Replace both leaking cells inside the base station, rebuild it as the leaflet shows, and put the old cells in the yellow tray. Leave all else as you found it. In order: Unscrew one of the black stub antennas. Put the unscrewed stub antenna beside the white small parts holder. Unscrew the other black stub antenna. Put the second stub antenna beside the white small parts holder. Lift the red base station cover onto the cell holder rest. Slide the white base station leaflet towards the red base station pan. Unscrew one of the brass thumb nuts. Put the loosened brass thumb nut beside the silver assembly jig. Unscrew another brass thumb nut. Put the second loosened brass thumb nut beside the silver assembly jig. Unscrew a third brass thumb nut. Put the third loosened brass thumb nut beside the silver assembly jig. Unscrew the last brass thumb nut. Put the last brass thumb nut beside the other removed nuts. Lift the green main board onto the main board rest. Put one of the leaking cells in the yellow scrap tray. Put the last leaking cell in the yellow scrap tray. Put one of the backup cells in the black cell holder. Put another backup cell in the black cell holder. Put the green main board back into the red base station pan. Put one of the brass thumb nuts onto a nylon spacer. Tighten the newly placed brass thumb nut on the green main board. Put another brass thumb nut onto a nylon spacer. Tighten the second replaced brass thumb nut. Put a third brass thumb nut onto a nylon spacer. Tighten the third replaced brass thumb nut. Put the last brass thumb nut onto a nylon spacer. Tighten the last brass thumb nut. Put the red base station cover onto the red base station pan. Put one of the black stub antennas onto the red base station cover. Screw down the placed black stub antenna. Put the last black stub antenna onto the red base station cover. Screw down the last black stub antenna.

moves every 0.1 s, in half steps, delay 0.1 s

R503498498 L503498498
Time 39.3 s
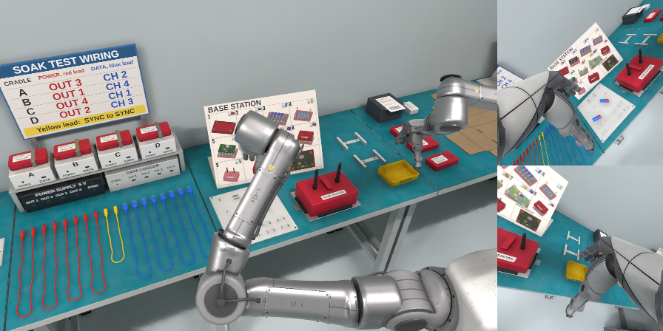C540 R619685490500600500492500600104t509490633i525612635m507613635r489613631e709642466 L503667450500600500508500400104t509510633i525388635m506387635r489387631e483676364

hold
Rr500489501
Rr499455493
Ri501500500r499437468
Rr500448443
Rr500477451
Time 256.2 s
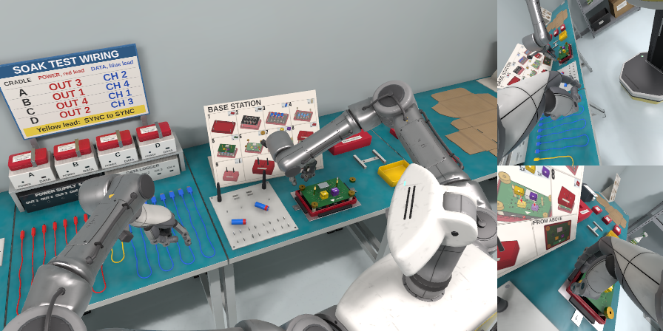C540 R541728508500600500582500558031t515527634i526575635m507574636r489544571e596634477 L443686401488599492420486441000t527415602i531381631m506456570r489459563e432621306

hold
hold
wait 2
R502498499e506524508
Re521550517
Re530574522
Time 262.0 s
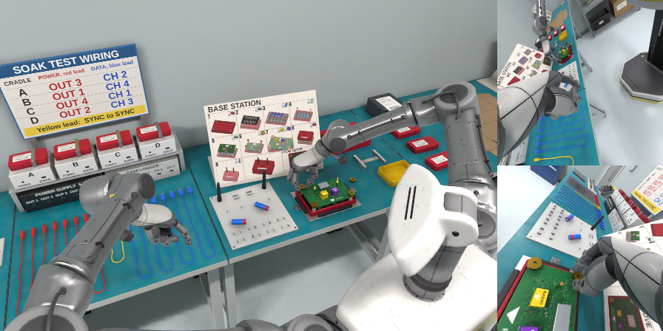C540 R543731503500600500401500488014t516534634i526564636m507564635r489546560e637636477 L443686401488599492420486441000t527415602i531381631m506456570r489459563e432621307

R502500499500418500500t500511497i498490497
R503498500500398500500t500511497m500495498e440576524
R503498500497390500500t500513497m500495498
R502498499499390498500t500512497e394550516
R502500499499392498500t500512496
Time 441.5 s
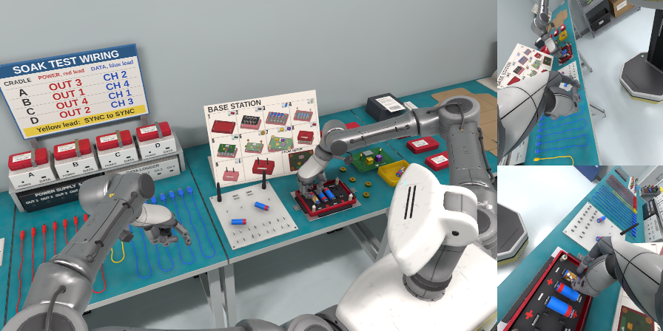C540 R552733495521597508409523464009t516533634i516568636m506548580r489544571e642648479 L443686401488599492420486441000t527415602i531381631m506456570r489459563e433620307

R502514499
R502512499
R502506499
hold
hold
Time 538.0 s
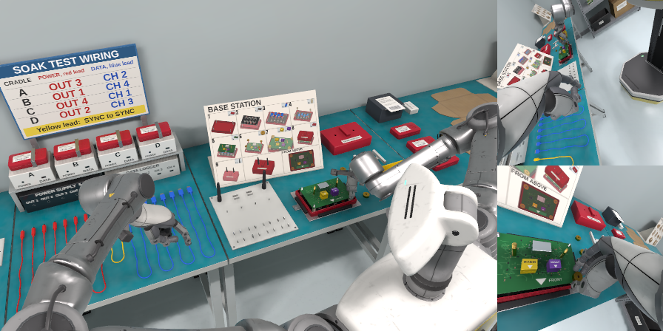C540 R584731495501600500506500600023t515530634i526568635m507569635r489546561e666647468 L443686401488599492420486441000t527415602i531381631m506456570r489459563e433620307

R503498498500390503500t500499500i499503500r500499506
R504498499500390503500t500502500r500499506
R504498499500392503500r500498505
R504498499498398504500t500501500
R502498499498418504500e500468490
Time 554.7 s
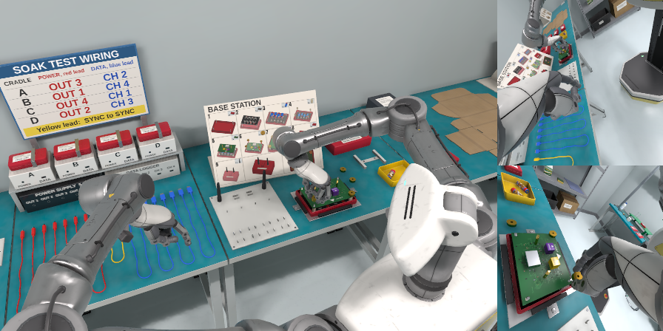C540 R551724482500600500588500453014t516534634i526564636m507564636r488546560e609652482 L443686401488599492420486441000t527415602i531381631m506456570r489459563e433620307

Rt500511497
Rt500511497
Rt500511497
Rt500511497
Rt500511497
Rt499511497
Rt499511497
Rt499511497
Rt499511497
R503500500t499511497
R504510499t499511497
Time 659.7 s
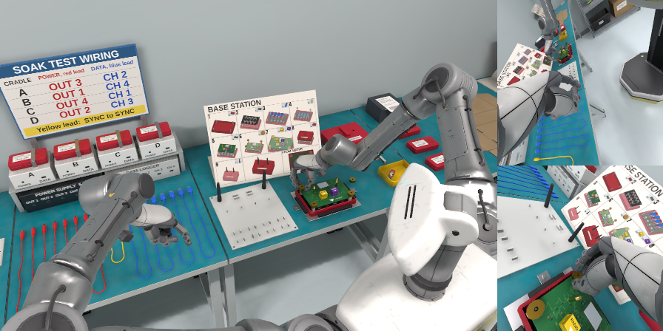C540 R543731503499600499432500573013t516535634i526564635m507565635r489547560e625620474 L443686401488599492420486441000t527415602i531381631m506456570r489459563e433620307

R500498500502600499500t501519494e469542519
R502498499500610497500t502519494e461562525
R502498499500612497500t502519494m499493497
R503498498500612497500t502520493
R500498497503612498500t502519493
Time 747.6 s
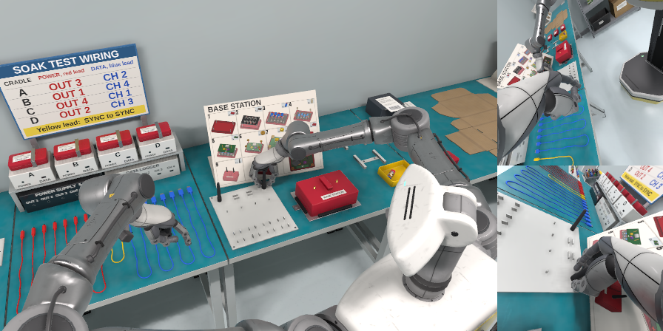C540 R510737513500600500400500506019t516533634i525568636m507568635r489543571e614660483 L443686401488599492420486441000t527415602i531381631m506456570r489459563e433620307

hold
hold
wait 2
Rt501505500i500496500m500496500
Rt501506500i500495500m500495500
Rt501506500i500494500m500495500
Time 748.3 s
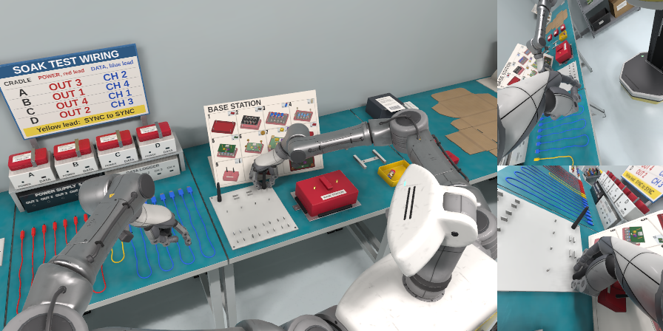C540 R510739513500600501400500506015t516535635i525566636m507566635r489543571e614660483 L443686401488599492420486441000t527415602i531381631m506456570r489459563e433620307

Rt501505500i500494500m500495500
Rt500500499i500499500m500495500
R502500499t501505498i500497499m500498499
Rt501512496i499495497m500497497r500500497
Rt501514496i499494498m500497497
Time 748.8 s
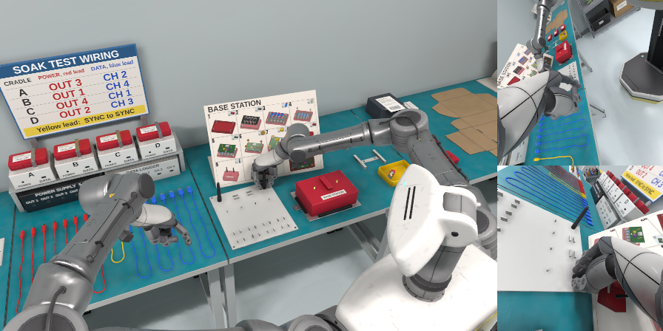C540 R510739513500600501400500506008t516537634i526562636m507562636r489544571e613660483 L443686401488599492420486441000t527415602i531381631m506456570r489459563e433620307

Rt501512497m500496498r500500497
Rt501511497r500500497
Rt501511497r500500497
Rt501511496r500500497
R502494499t501512496m500495498r500501497
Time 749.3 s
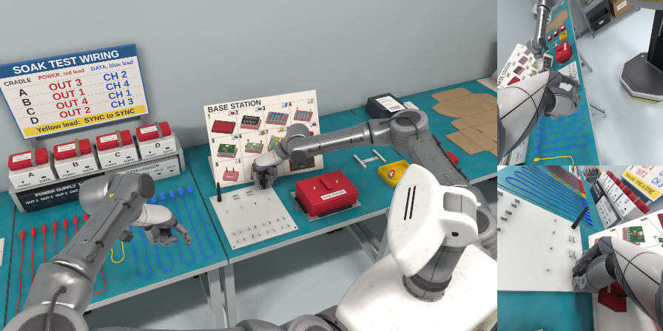C540 R510739513500600501400500506007t517539634i526562636m507562635r489544566e613660483 L443686401488599492420486441000t527415602i531381631m506456570r489459563e433620307

R502484499t501512496i498494498r500501497
R500474497t501512496r500501497
R500468497t501512496i498493497
R502464499t501512496i499493497r500501498
R502460499500498500500t501513496
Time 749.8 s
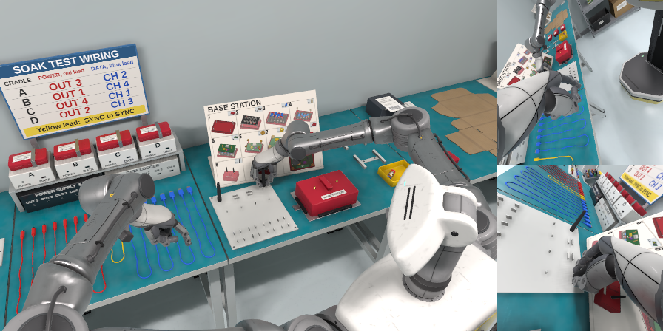C540 R510735513500600501400500506006t517539634i525562636m507562635r489545562e614658483 L443686401488599492420486441000t527415602i531381631m506456570r489459563e433620307

R503466498t501513496r500502499
Rt501513496m499494498
Rt501513495i498492497m499494497
Rt501513496m499493497
Rt501514496
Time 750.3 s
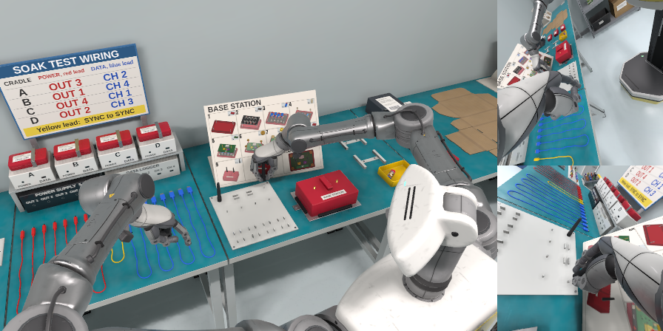C540 R510729513500600501400500506006t517540634i526562635m506562635r489547560e615655483 L443686401488599492420486441000t527415602i531381631m506456570r489459563e433620307

R512486499t501514495
R526464498t501514495e517478499
R548444493498490501500t501514495e539472498
R571434490498470501500t501514495e555478496
R587448488499444498500t501514495
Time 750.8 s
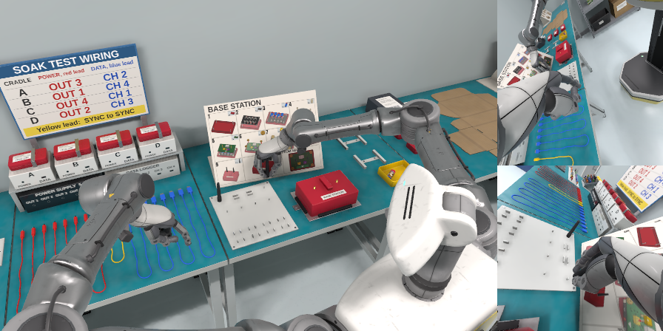C540 R515723512500600501400500503006t517540634i526562635m506561635r489547560e620651483 L443686401488599492420486441000t527415602i531381631m506456570r489459563e433620307

R587470488499420498500t500514495
R583490489497406500500t500514495
R580498489497400500500t500514495e479536506
R579498487498398497500t500514495e464524505
R579498487498398497500t500514495e457512503
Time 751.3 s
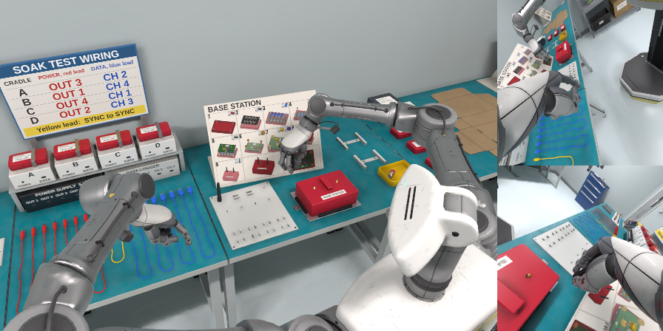C540 R538716509499600501427500432006t517540634i526562635m506561635r489547560e627656482 L443686401488599492420486441000t527415602i531381631m506456570r489459563e433620307

R579498487498400497500t500514495
R579498487498400497500t500514495
R580498489498400497500t500514495e476504501
R578500490499400496500t500514495e482476499
R575498490499402496500t500514495e486442495
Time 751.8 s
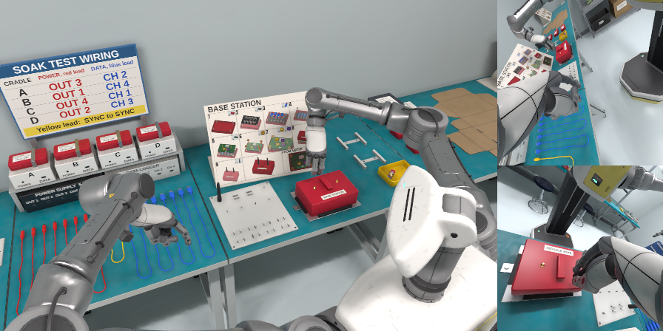C540 R558715507498600500507500400006t517540634i526562635m506561635r489547560e624656483 L443686401488599492420486441000t527415602i531381631m506456570r489459563e433620307

R574498488499406496500t500514495e494428492
R561502491500426497500t499514495e497436492
R541512494500452497500t499514495e496466495
R520514497500476497500t499514495
R509510498t499514495
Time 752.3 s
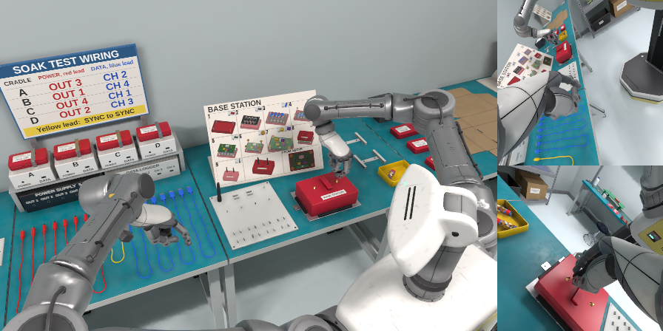C540 R572716505499600500563501422006t517540634i526562635m506561635r489547560e625643481 L443686401488599492420486441000t527415602i531381631m506456570r489459563e433620307

R503502498499498498500t499514495
Rt499514495
R502498499t499514495
Rt499514495
Rt499514495
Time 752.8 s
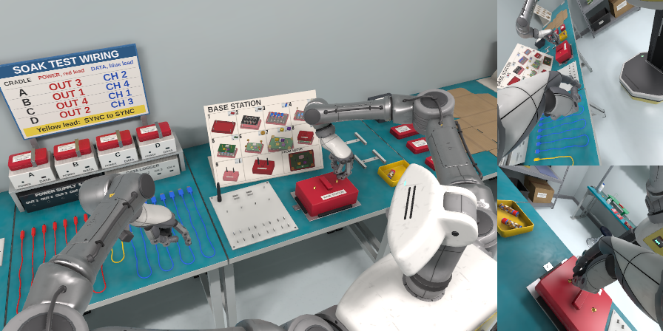C540 R573718505500600499566499425006t517540634i526562635m506561635r489547560e625644481 L443686401488599492420486441000t527415602i531381631m506456570r489459563e433620307

Rt499514495
Rt499514495
R502504499t498513495
R498516501t498513495
R498524501t498514495
R500520500t498514495
R502514499t498514495
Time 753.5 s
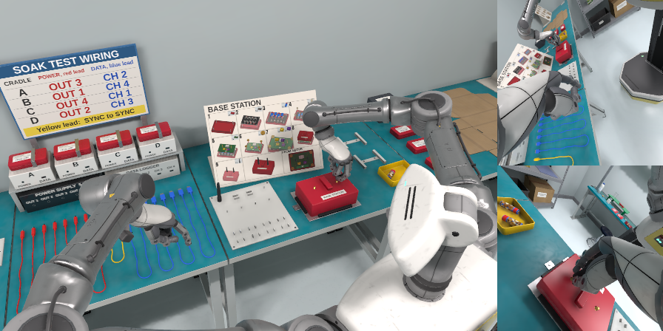C540 R572721505500600499566499425006t517540634i525562635m506561635r489547560e624646482 L443686401488599492420486441000t527415602i531381631m506456570r489459563e433620307

R500512497t498514495
R500508497t498514495
R502504499t498514495
R502500499t498514495
Rt498514495
Rt498514495
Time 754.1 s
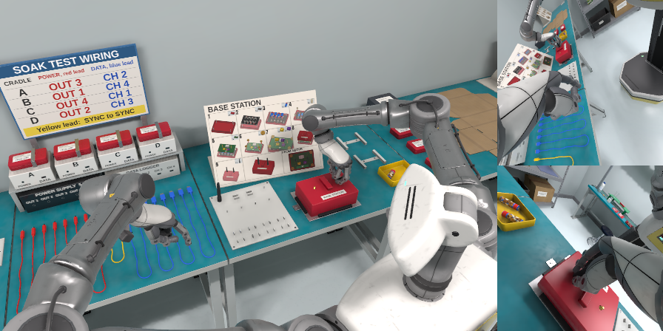C540 R572724505500600499566499425006t517540634i525562635m506561635r489547560e623647482 L443686401488599492420486441000t527415602i531381631m506456570r489459563e433620307

R502500499501506502500t498514495
R502500499501516502500t497514495
R502500499500534500500t497513495e500500500
R502500499500556500500t497514495
R502500499500576500500t497514495
R502500499501596502500t497514495e540498497
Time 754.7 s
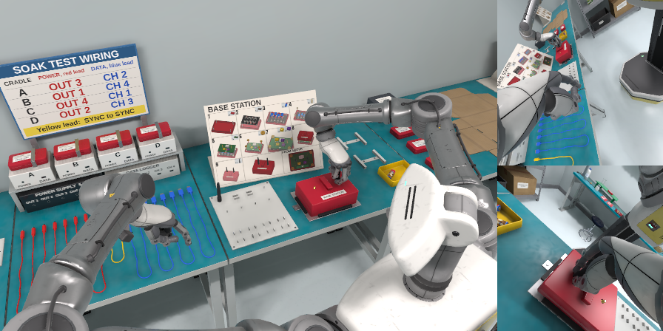C540 R572724505500600500547500412006t517540634i526562635m506561635r489547560e625647482 L443686401488599492420486441000t527415602i531381631m506456570r489459563e433620307

R502500499501610502500t497514495
R502500499500614503500t497514495e575490485
R502500499500614503500t497514495
R502500499500614503500t497514495e588476470
R500500497500614503500t497514495
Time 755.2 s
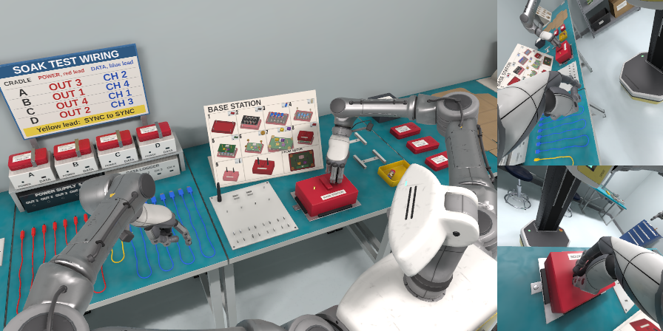C540 R573724505501600500446501416006t517540634i526562635m506561635r489547560e647642476 L443686401488599492420486441000t527415602i531381631m506456570r489459563e433620307

R499500498501614502500t497514495e578464460
R500500500501604502500t497514496m500495498
R500500500502588503500t497514495e543462467
R498500501502576503500t497515495
R500500503502568503500t497515495m500496498e504450479
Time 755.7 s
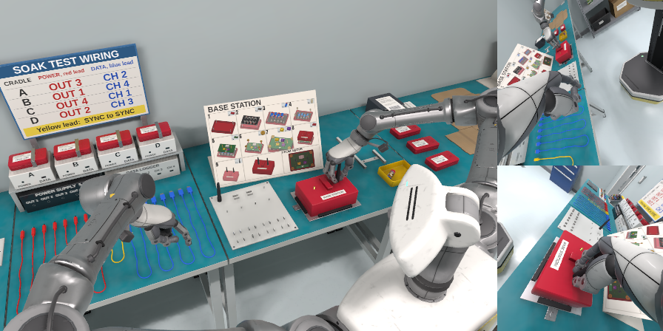C540 R573724505501600500400501492006t517539634i526562635m506560634r489547560e662632466 L443686401488599492420486441000t527415602i531381631m506456570r489459563e433620307

R500500503502558503500t497515495e496458485
R498500501501548502500t497515495e508488491
R499500498501544502500t496515495
R500500500503546500500t497516494i499494498e532550498
R499502498503558500500t496516494e534568501
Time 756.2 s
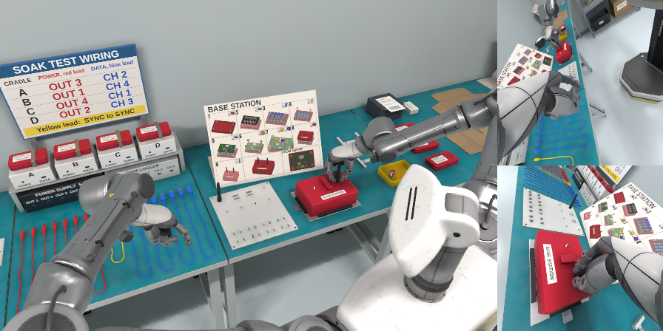C540 R573724505500600499406501535006t517538634i525561635m506560634r489547560e665629464 L443686401488599492420486441000t527415602i531381631m506456570r489459563e433620307

R500500500502580499500t496516494e522570508
R500500503503602500500t496515495
R497500502503612500500t496515495
R497498502503614500500t496515495
R497500502503614498500t496516494e406512552
